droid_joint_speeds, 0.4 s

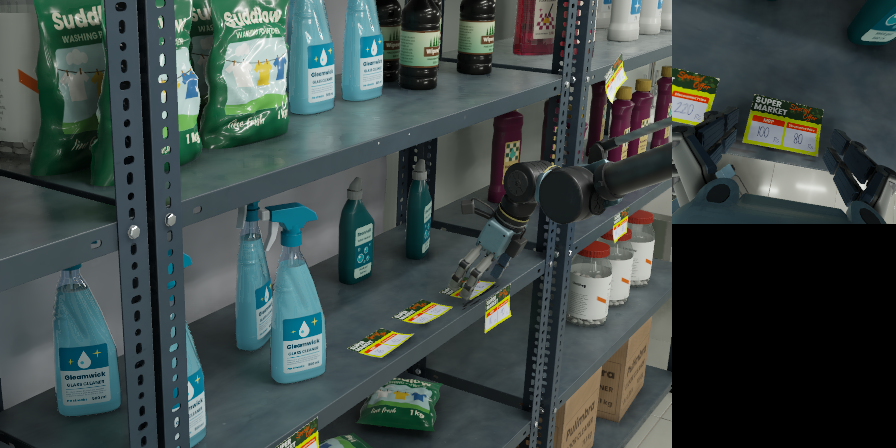R joints -32 2 118 5 65 -16, 770 339 871, 31 29 -91, 72 -70 3, 120. Camera -942 878 1571, 94 -14 -31, -14 -99 2

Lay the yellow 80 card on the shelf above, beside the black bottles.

[0.00, 0.00, 0.01, 0.00, 0.00, 0.00, 0.14]
